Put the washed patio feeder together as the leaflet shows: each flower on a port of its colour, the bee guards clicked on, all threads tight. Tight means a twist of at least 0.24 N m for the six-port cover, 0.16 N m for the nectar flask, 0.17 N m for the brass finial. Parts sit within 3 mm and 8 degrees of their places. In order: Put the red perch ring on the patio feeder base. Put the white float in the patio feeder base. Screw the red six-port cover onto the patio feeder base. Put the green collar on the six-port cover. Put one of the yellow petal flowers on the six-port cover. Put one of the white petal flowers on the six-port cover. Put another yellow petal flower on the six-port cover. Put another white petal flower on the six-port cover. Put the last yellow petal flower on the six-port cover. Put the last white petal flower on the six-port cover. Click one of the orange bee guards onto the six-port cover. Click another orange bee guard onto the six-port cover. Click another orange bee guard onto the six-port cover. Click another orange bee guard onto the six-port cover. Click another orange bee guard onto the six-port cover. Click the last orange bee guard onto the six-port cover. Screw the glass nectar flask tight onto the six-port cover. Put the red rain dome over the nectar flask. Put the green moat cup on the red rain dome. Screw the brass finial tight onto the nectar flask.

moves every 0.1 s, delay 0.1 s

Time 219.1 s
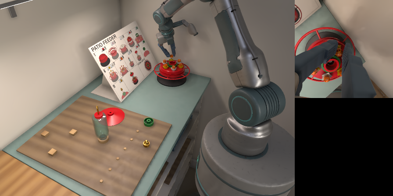C538 R535645536525594523595472510016e555536447

R500505498
R501504498
R500504498
hold
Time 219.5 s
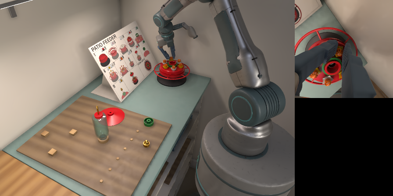C538 R535647536524594524596473510015e555537447

hold
hold
hold
R500505499500500500504
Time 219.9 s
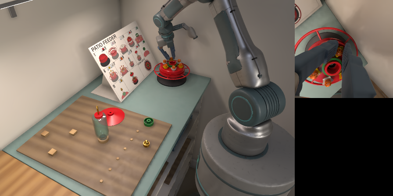C538 R535648536524594524596473510015e555537447

R500510499
R500513498
R500516498
R500517498
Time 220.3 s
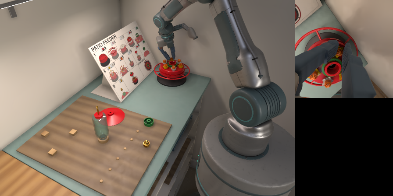C538 R535648536524594524596473510014e555537448

R500515498
R500508498
R500501498
R500498499
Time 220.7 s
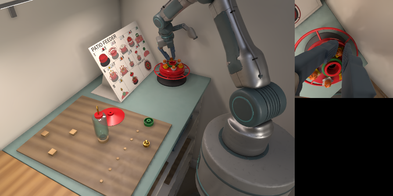C538 R535648536524594524596473510015e555538448

R500496499
R500495499
hold
hold
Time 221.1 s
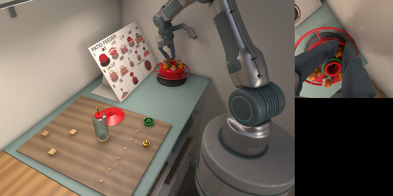C538 R535648536525594524596472510015e555537448

R500495498500500500510
R500495498500500500507
hold
R500499498
R500498498
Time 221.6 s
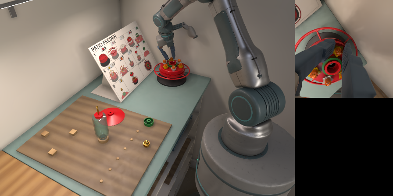C538 R535647536525594524596472510022e555537447

R500493497
R499488496
R499486495
R498488496
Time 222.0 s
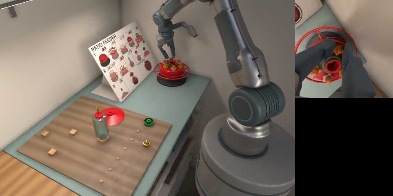C538 R534645536525594524596472510022e555536446

hold
hold
R501499499
hold
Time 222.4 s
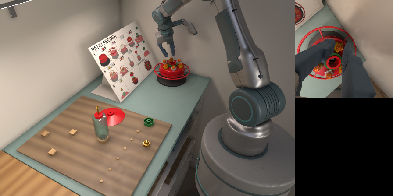C538 R534642535525594524596472510022e555535445

hold
R495495490500500501540
R489492481499500501540
R479492467499500502540
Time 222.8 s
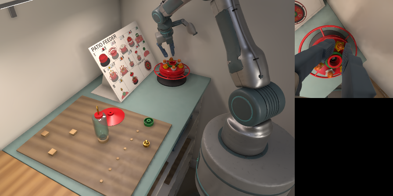C538 R532642533524594523596473510025e555534444

R470494456498500502532
R464496447497500503500
R461496444496501503500
R460495443496501503500
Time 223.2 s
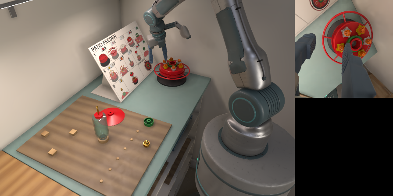C538 R521640517521595521596476511062e553529435

R460495442496501504500
R460496441496500504500
R460496441496500504500
R460496441496501504500
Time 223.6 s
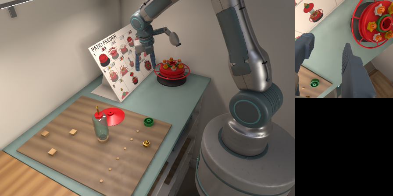C538 R503638490517597516598482511066e549525424

R461495441496501504500
R463496440496500504500
R465496439496500504500
R466496438496500504500
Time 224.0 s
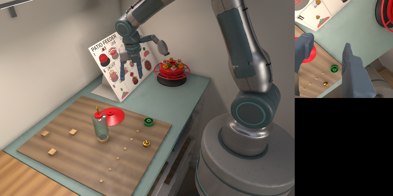C538 R487637466512599512599487511066e546522414

R468496437496501504500
R470496436496501504500
R471495436495500504500
R472495436495500504500
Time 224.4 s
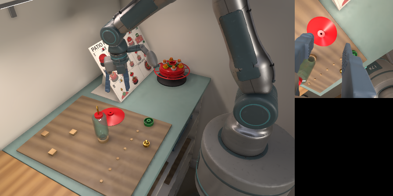C538 R474636439507599507599492511066e544521404

R473496436496500504500
R475496440496500504500
R478497448496501504500
R484500463497501503500
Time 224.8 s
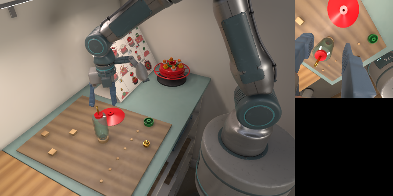C538 R463634414502600503599497511066e542521396

R491503476498500502500
R496502489
hold
hold
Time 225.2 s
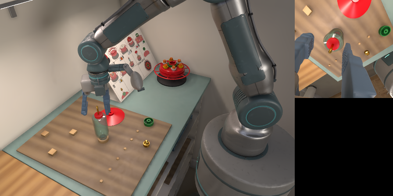C538 R459635405501600501599499510066e540521392

hold
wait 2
R502499501
R502499502
hold
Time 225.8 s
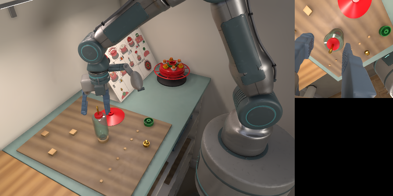C538 R459635405500600500599500510066e540521393

hold
hold
R503506499
R505513498
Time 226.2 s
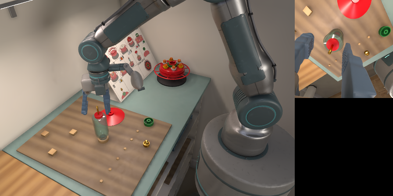C538 R459636405500600500599500510066e540521393

R504518498
R502518500
R502519500
R501518500
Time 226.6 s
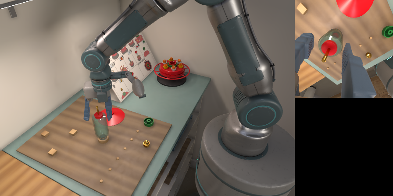C538 R460644405500600501599500510066e537523393

R500513500
R498507500
R498502500
hold
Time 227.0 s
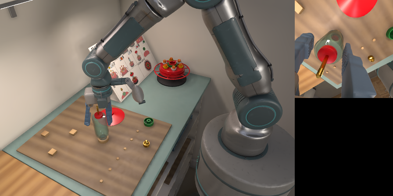C538 R459649405500600500599500510066e533525393

hold
hold
R502498500499500501481
hold
R501499501500500500500
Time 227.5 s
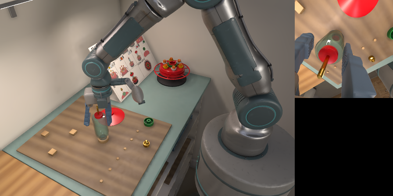C538 R459649405500600500599500510065e533525393

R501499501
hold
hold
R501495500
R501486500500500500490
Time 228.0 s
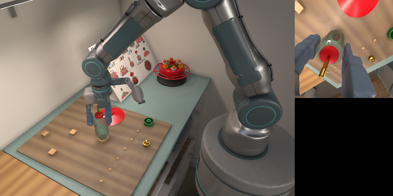C538 R459649405500600500599500511053e533525394

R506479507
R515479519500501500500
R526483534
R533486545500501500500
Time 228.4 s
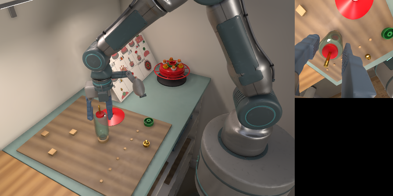C538 R461642408500600500599500510055e538522394

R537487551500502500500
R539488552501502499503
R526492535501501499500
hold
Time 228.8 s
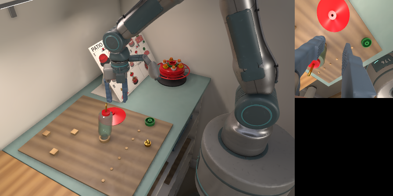C538 R475637428499600499600501508044e549518400

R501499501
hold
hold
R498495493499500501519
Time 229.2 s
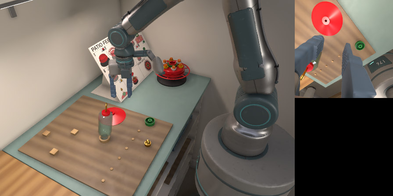C538 R478636432500600500600500508046e550518401

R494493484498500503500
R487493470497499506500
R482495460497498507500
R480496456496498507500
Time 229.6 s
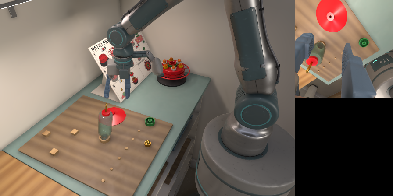C538 R475635425496600497600504508065e552517399

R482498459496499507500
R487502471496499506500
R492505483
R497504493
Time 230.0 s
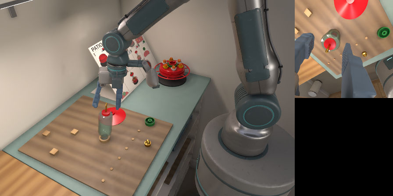C538 R467634409487599493599514510065e552516394

R500501498499500501500
hold
hold
R501506501500500501500
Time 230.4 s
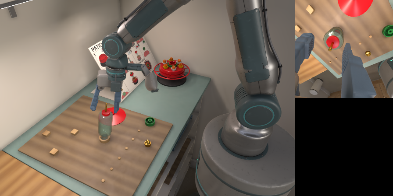C538 R466636407486599491598515510065e551517394

R500514501500500502500
R500519500
R499519499
R498519499
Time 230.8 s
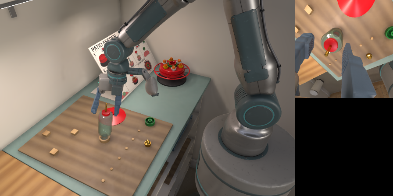C538 R466641408484598491598517510065e548518395

R498519498
R497513498
R496507499
hold
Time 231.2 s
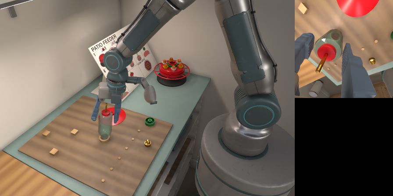C538 R464649407484598491598517510065e543520396

hold
hold
R501499499500500500481
hold
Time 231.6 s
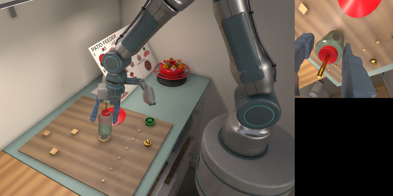C538 R464649407484598491598517510065e542521396

R501499500
hold
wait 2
R502496500500500500490
R502492501
